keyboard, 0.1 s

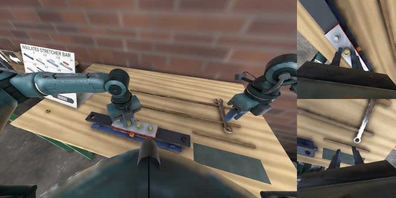R 330 332 220, 0 100 0, 97 0 25, 34. L -88 378 229, -1 100 0, 88 1 47, 28. Base. Head 0 46. Camera 459, 0 72 70, 100 0 0

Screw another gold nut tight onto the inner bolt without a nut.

L> q2
